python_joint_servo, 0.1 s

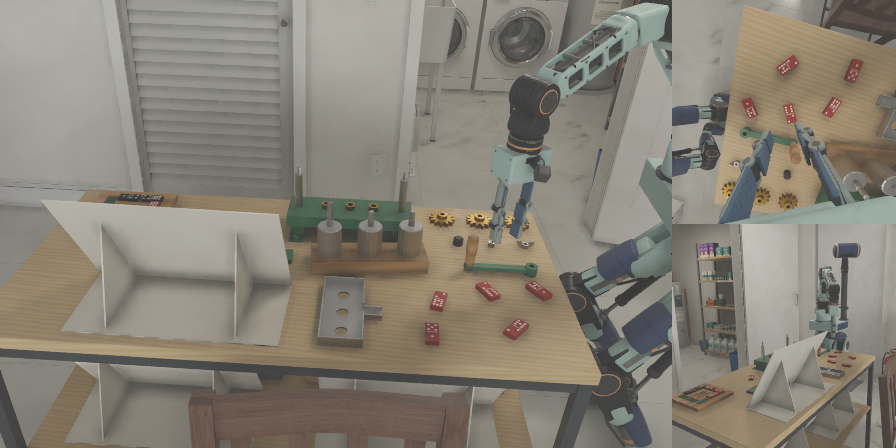R joints -33 40 6 73 -5 66 96, 507 355 158, 1 0 -100, 83 55 0, 40. Torso joints 318. Base. Camera 726 1450 794, 10 -85 -51, -99 -13 3
arm.servo_j([-0.574, 0.703, 0.112, 1.280, -0.084, 1.159, 1.677])
arm.gripper.move(0.040)
torso.move(0.318)
base.move(0.000, 0.000, 0.000)

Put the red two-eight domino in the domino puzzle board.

arm.servo_j([-0.572, 0.701, 0.113, 1.283, -0.082, 1.158, 1.675])
base.move(0.005, 0.027, 0.039)
